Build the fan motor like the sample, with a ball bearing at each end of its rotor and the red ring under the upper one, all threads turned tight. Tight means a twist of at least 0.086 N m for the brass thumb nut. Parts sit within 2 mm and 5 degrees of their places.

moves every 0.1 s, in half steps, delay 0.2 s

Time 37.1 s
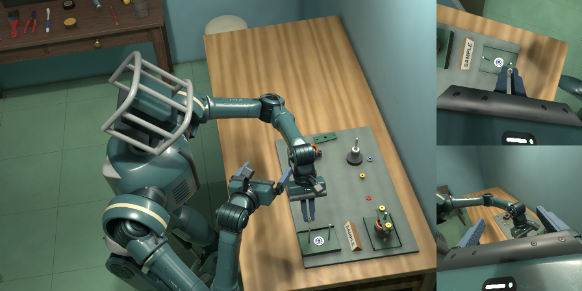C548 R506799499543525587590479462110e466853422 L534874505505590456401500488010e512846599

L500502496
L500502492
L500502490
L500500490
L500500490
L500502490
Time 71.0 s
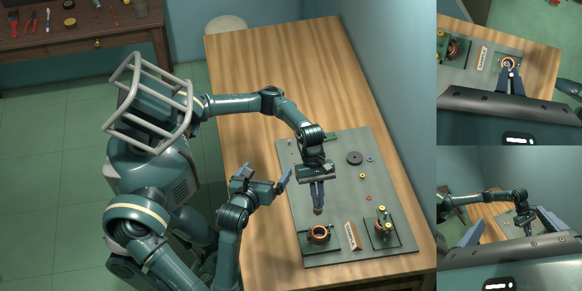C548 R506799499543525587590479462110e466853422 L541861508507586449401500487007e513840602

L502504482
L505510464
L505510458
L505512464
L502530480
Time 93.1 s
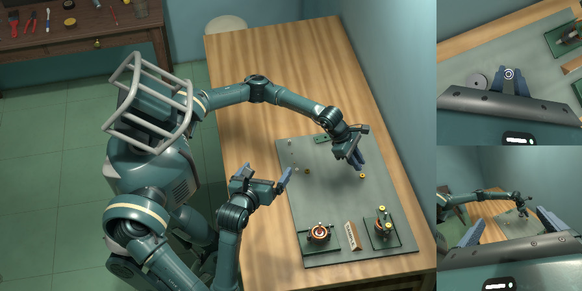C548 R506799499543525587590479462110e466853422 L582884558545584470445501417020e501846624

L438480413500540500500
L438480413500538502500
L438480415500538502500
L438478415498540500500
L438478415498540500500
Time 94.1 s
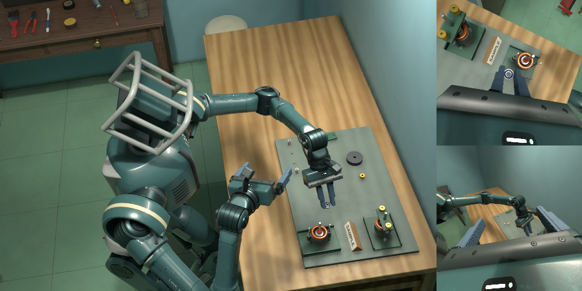C548 R506799499543525587590479462110e466853422 L548872513514584448403500474020e509846609

L483494476
L494498492500504500500
hold
L500500500
hold
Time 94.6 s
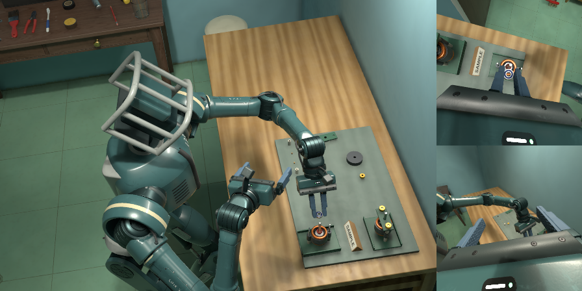C548 R506799499543525587590479462110e466853422 L542871505507584447401500488020e511846602

hold
L500500498
L500500494
L502500490
L502500490
L500500490
L498500488
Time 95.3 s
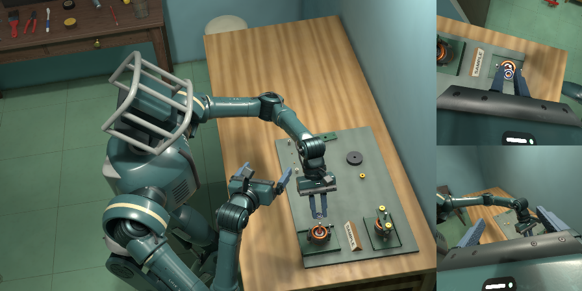C548 R506799499543525587590479462110e466853422 L542871504507584447401500488020e512846601

L500502488
L500502490
L500500490
L500500490
L500502492
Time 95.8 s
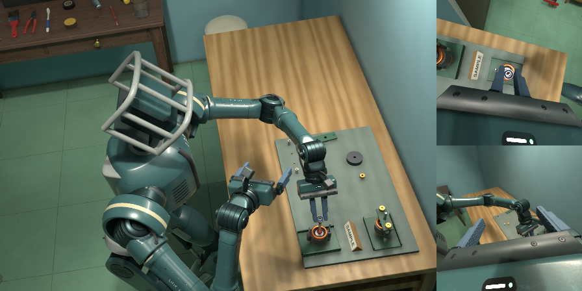C548 R506799499543525587590479462110e466853422 L542871501507584447401500488020e512846598

L500502496
L500504498
L500506500
L500506500
L500506502
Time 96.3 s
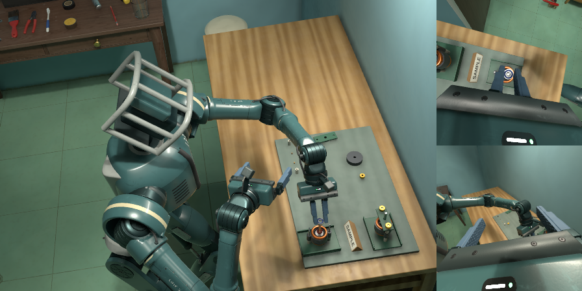C548 R506799499543525587590479462110e466853422 L542871499507584447401500488020e512846597

L500506500
L500506500
L500508500
L500510500
L500510500
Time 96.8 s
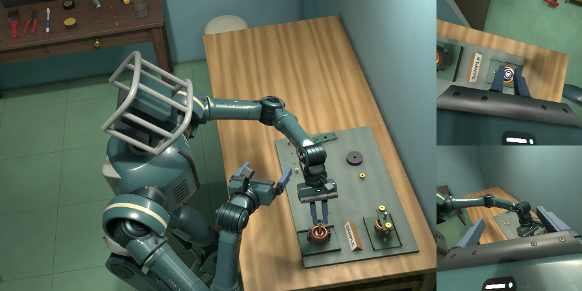C548 R506799499543525587590479462110e466853422 L542873499507584447401500488020e512847597

L500508500
hold
hold
hold
L500522502
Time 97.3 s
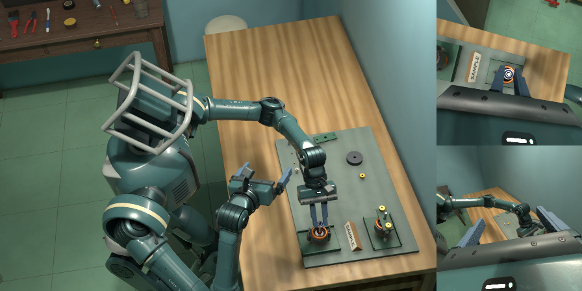C548 R506799499543525587590479462110e466853422 L542875499507584447401500488020e512848597

L500542502
L500544500
L500534500
L500518500
L500506500
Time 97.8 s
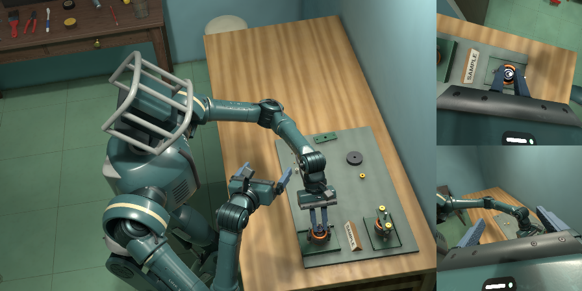C548 R506799499543525587590479462110e466853422 L542882499507584446401500488020e511850598

hold
hold
L500500500500500500500
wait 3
L500500500500500500510
L500500500500500500508
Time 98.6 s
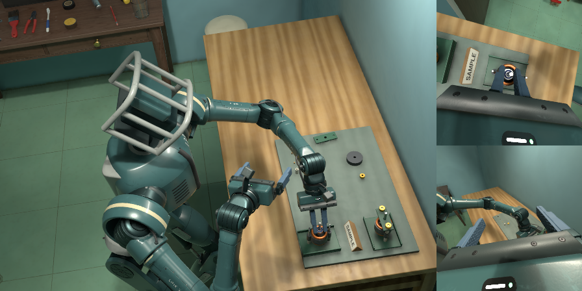C548 R506799499543525587590479462110e466853422 L542883499507584446401500488020e510851598

hold
hold
L500492506
L497474522502498502500
L495466544502492502500
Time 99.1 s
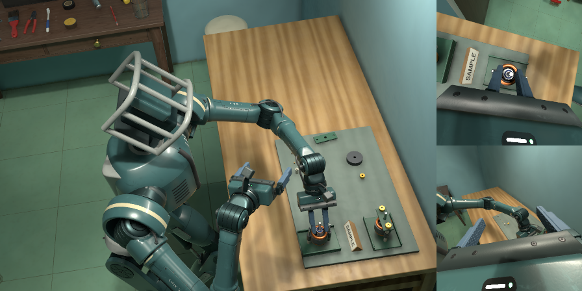C548 R506799499543525587590479462110e466853422 L542883500507584446401500488028e510851598

L490478572502480500500
L488498592504470502507
L488512600504466502500
L488522600504464502500
L486524598504464504500
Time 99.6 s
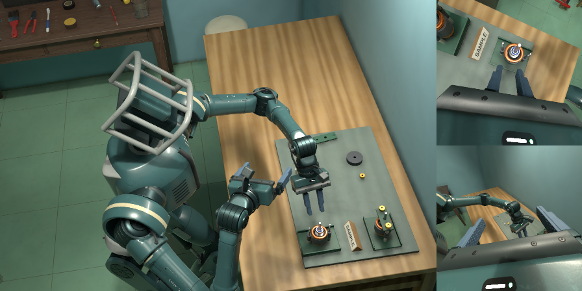C548 R506799499543525587590479462110e466853422 L540879517514585450404499471034e507849611

L486524600504464504500
L486524600506462502500
L486524600506462502500
L486522600506464502500
L488522600504464502500
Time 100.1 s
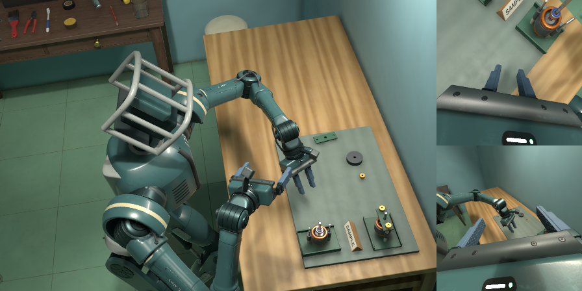C548 R506799499543525587590479462110e466853422 L537885540527587459417499444035e494848632

L488522598504464502500
L486520588504468504500
L488516568504474502500
L493510544504482502500
L497506522502492500500
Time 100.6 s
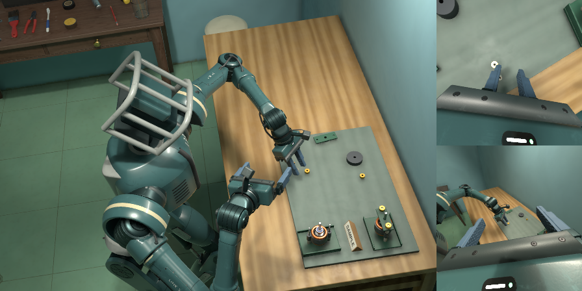C548 R506799499543525587590479462110e466853422 L533891568536589473442499419035e478840648

L500502508
hold
hold
L498514500500500500490
L496528502
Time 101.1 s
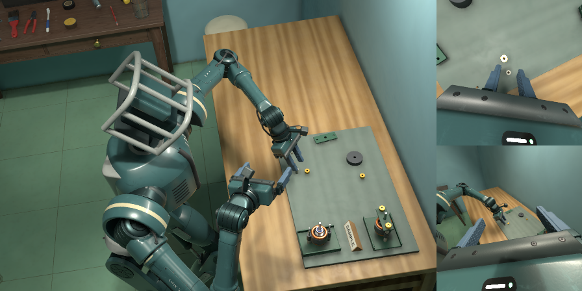C548 R506799499543525587590479462110e466853422 L532892572537590476447500415035e474837651

L494532502
L496526500
L498514500
L500504500
hold
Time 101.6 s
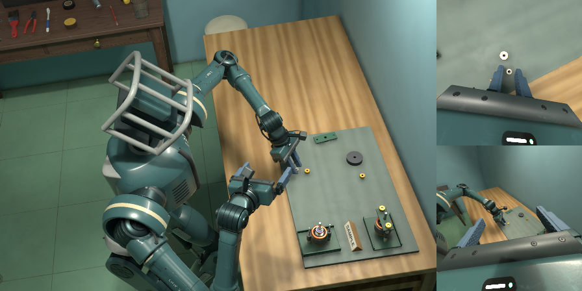C548 R506799499543525587590479462110e466853422 L531898572537590476447500415025e474839651

L500500502500502500482
hold
L502500500
hold
hold
hold
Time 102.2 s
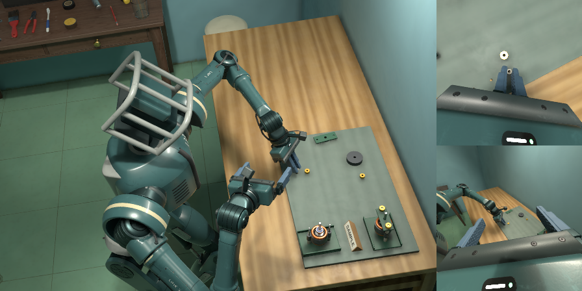C548 R506799499543525587590479462110e466853422 L531898572537590476446500416011e474839651

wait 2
L500474498
L502448490500502500500
L503440462500512500500
L504448430500524500500
L504460408500532500500e567528448
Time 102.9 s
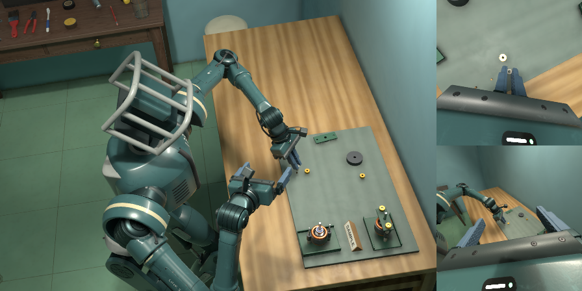C548 R506799499543525587590479462110e466853422 L532891571537590475445500417010e474838651

L504472398500536502500
L504478396500538502500
L504480396498538500500
L504478398498538500500
L504478398500538500500
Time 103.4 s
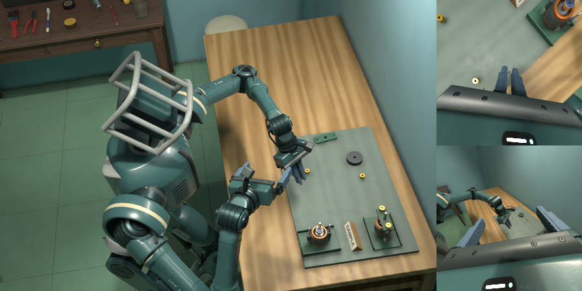C548 R506799499543525587590479462110e466853422 L533882546527590466422500438010e491845637

L504478396500536500500
L502478398498536500500
L502478402498536500500
L504478408498534500500
L504484426500528500500
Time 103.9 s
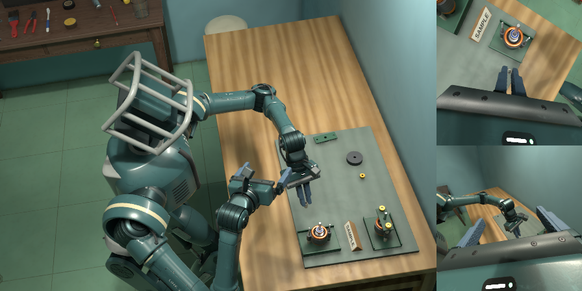C548 R506799499543525587590479462110e466853422 L533876519514590458405500468010e506848614

L501488448500520500500
L501494472498510500500
L500498490
L500500498
hold
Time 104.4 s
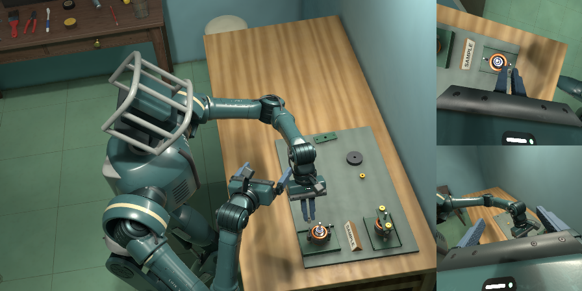C548 R506799499543525587590479462110e466853422 L534873504506590456401500486010e512846598

hold
L500500498
L500500494
L500502492
L500502492
L500502492
L500500490
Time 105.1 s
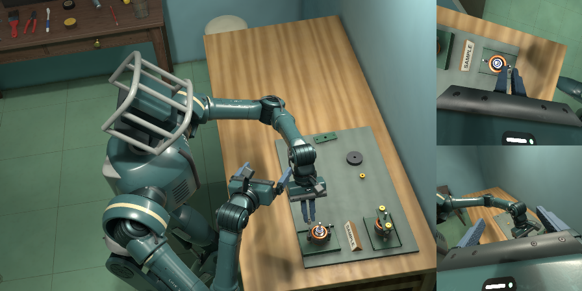C548 R506799499543525587590479462110e466853422 L534873503506590456401500486010e512846597

L498500490
L498500492
L500502494
L500502496
L500504498
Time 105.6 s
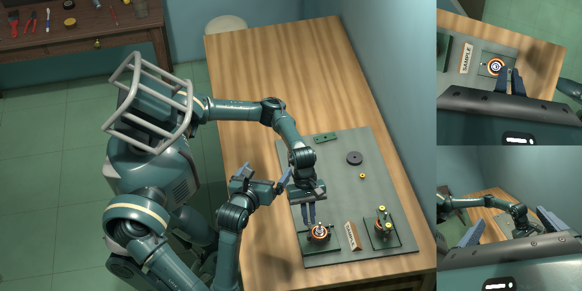C548 R506799499543525587590479462110e466853422 L534873501506590456401500486010e513846595

L500506500
L500508500
L500508502
L500506502
L500506500
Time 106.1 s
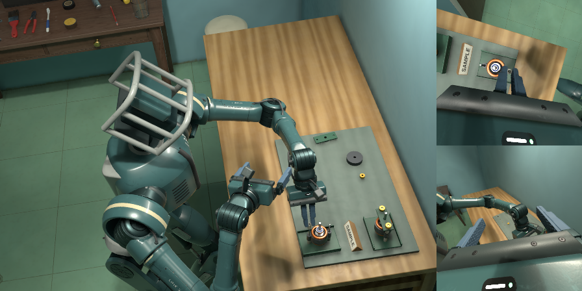C548 R506799499543525587590479462110e466853422 L534874500506589456401500486010e513847595

L500508500
L500510500
L500512500
L500512500
L500512500
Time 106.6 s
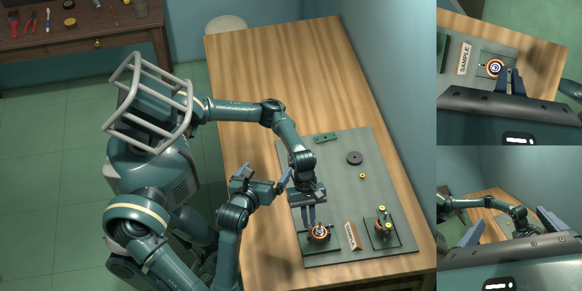C548 R506799499543525587590479462110e466853422 L534876500506589456401500486010e512848595

L500512500
L500512500
L500512500502500500500
L500512500
L500512500
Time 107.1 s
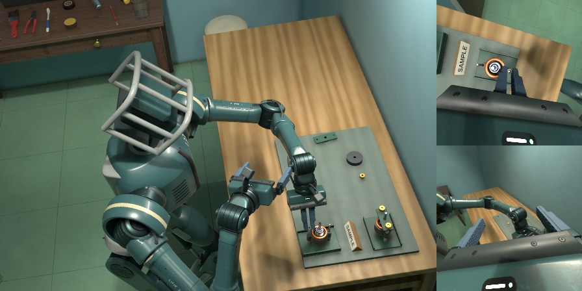C548 R506799499543525587590479462110e466853422 L534879500506589456401500486010e512849595

L500512500
L500510500
L500510500
L500512500
L500512502
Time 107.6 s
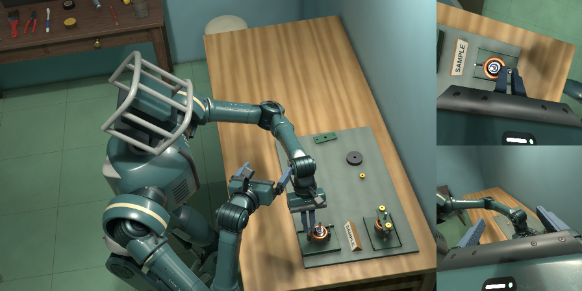C548 R506799499543525587590479462110e466853422 L534883500506590456401500486010e511850595

L500510500
L500510502500500500500
hold
L500500500
hold
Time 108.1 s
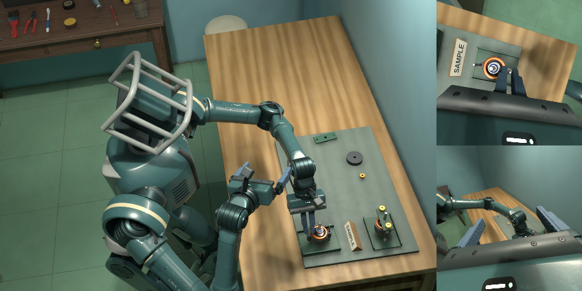C548 R506799499543525587590479462110e466853422 L534884500506589456401500486010e511851596

hold
hold
hold
hold
L500502500500500500510
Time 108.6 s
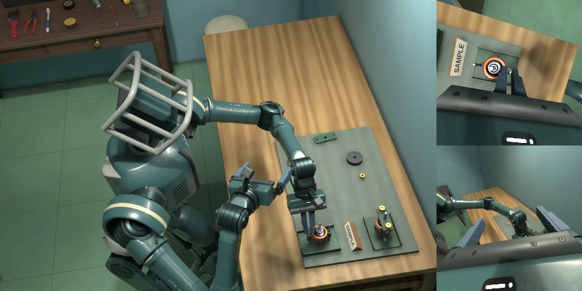C548 R506799499543525587590479462110e466853422 L534884500506590456401500486010e511851596

L498502502500500500507
hold
L500498500
L500486508
L497464524500498500500
L497460552500488500500
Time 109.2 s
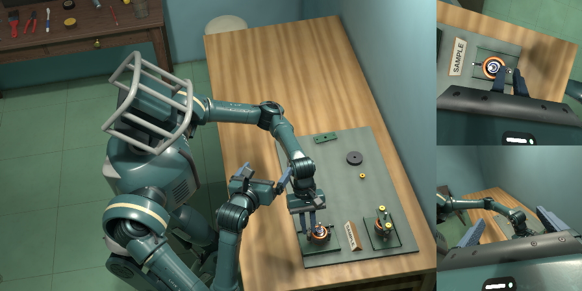C548 R506799499543525587590479462110e466853422 L534884500506590456401500486017e511851596

L496478582500476500500
L496498604500468500518
L495510612500464500500
L495516612500462500500
L495518612502462500500
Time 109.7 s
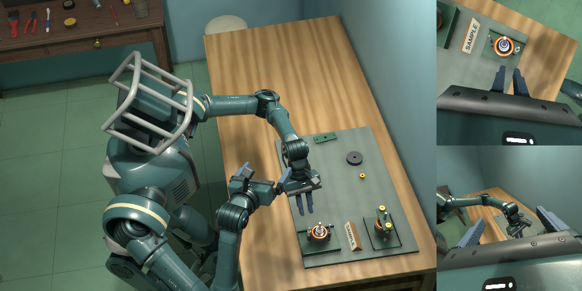C548 R506799499543525587590479462110e466853422 L533878517513590457404500471022e507849611

L495518612502462500500
L493518612500462500500
L493516614500460500500
L493516614502460500500
L495516614502462500500
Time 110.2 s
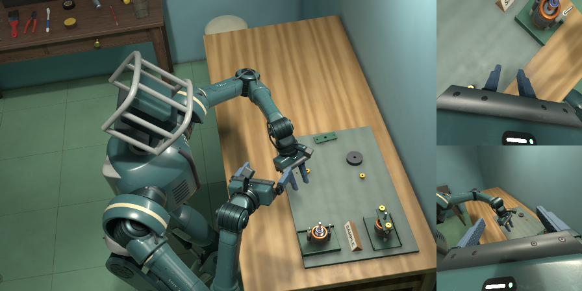C548 R506799499543525587590479462110e466853422 L532883546527589464420500440035e491846636

L495516614500462500500
L493516614500462500500
L493516614502462500500
L493516614502462498500
L493516612500464498500
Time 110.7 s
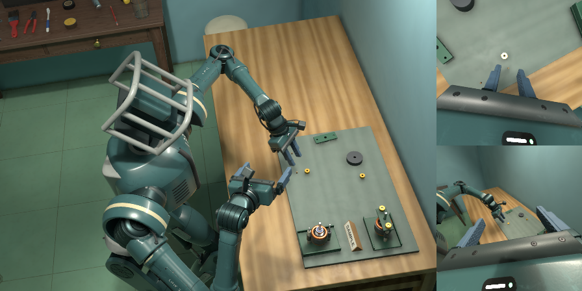C548 R506799499543525587590479462110e466853422 L530887577537590476447499415035e470832654

L494512598500468500500
L494510578502474500500
L497506548502484500500
L497504522500492500500
L500502506
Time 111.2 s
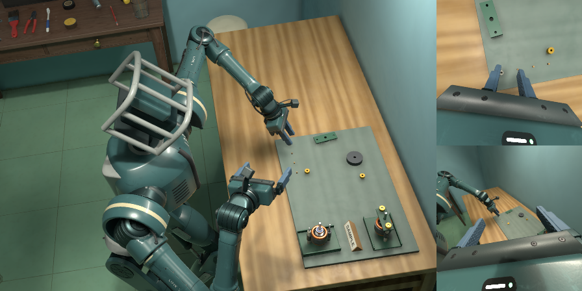C548 R506799499543525587590479462110e466853422 L529891603543589489475500403035e454815659

hold
hold
hold
L498512500500500500490
L498526498
L498532498502502500500
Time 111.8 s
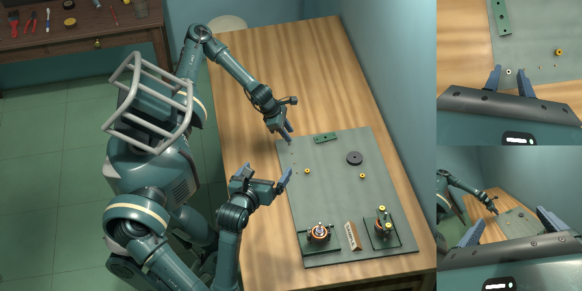C548 R506799499543525587590479462110e466853422 L529892606544590490478500402035e453814659

L498528500
L498516500500500500500
hold
hold
L500500500500500500482
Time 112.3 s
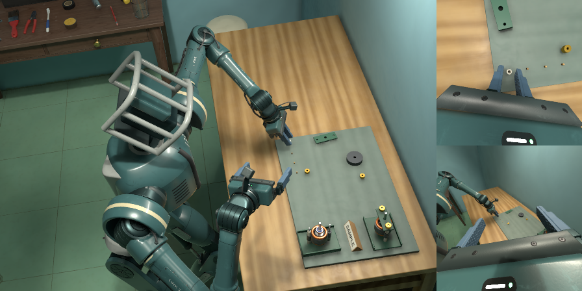C548 R506799499543525587590479462110e466853422 L528898606543590490478500403025e455816658

hold
hold
hold
hold
hold
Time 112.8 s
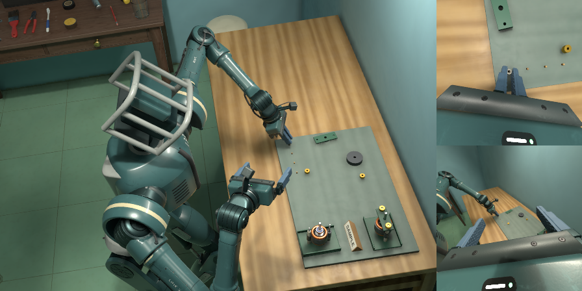C548 R506799499543525587590479462110e466853422 L528898606544590490478500402010e455816658

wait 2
L502474498
L502450492500502500500
L509442464500512500500
L516450434500524500500
L522466410500530502500
L524480401498534502500
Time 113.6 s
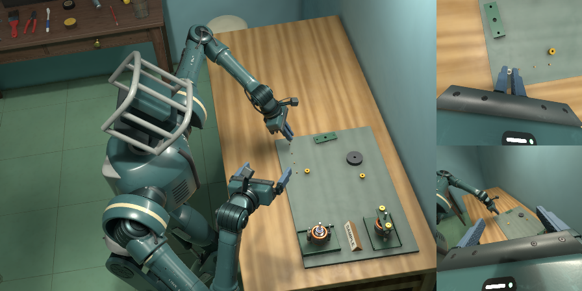C548 R506799499543525587590479462110e466853422 L529889601543589488472500404010e454815659

L524486397498536500500
L524486397500536500500e579570462
L524486397500536500500e581564452
L524486397500536500500e579554446
L522488398498534500500
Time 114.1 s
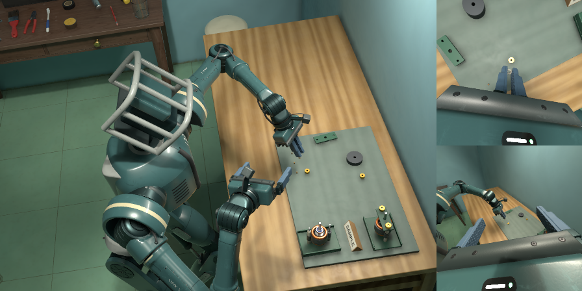C548 R506799499543525587590479462110e466853422 L535883575537590475443500418010e471833653

L522486398498534500500
L522486398500536500500
L522484398500536500500
L522486398500536500500
L520486400498534500500
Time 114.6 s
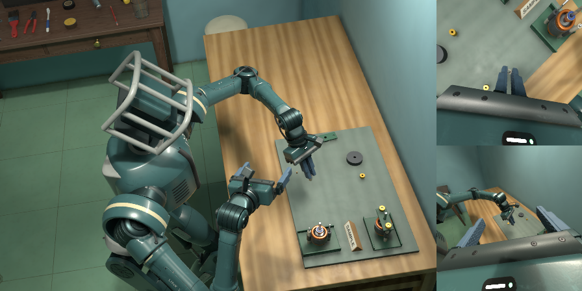C548 R506799499543525587590479462110e466853422 L541879547527590465420500441010e492845635

L520484400498534500500
L522484400500536500500
L522486402500536500500
L520486408498532500500
L514490428498526500500
